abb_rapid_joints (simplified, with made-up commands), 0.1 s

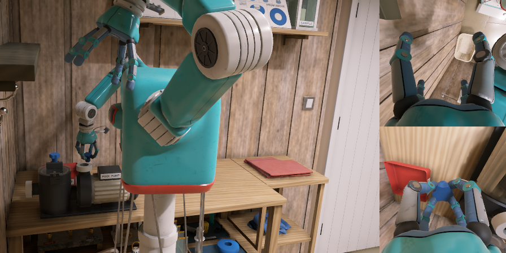R joints 35 101 -75 125 64 -61 -19, 257 -521 179, -2 -24 -97, 41 89 -22, 29, tips 0 -21 122, 22 0 122, 0 21 122, -21 0 122. L joints 46 124 26 131 -38 106 -62, 176 328 633, 40 14 -91, -43 -84 -32, 126, tips 0 73 123, 73 0 123, 0 -73 123, -73 0 123. Torso joints 656. Base. Camera 147 1075 709, -20 -95 -23, -98 19 6
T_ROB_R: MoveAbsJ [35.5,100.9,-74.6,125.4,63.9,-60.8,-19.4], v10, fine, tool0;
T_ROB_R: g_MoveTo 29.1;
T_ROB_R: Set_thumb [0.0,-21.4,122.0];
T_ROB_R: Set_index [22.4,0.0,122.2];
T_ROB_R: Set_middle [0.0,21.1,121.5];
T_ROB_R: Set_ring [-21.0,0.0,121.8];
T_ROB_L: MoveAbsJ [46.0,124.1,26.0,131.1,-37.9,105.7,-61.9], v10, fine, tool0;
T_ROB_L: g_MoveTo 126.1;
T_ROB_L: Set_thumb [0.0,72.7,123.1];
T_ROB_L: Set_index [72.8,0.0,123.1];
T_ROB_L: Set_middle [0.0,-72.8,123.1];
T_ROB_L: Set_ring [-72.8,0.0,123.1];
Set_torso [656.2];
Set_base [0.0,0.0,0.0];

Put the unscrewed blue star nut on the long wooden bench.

T_ROB_R: MoveAbsJ [33.2,97.7,-80.2,115.8,67.6,-48.3,-4.5], v400, fine, tool0;
T_ROB_R: g_MoveTo 13.7;
T_ROB_R: Set_thumb [0.0,3.6,107.0];
T_ROB_R: Set_index [-12.6,0.0,97.2];
T_ROB_R: Set_middle [1.0,-10.9,99.5];
T_ROB_R: Set_ring [13.0,0.0,97.8];
T_ROB_L: MoveAbsJ [46.1,123.8,25.9,131.4,-38.0,105.7,-61.6], v20, fine, tool0;
Set_torso [657.9];
